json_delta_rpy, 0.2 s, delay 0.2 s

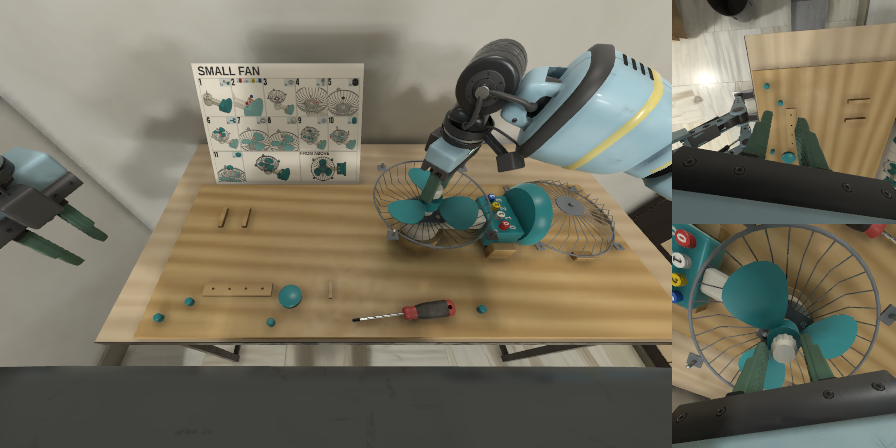R 536 -198 163, 1 1 -100, -69 72 0, 41. L 370 353 226, 0 0 -100, 96 -29 0, 29. Base. Head 0 55. Camera 201 0 516, 58 0 -82, 0 -100 0

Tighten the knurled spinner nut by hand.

{"right": {"position": {"x": 0.4, "y": -0.3, "z": 0.3}, "rotation": {"roll": 0.0, "pitch": 0.2, "yaw": 25.5}}}
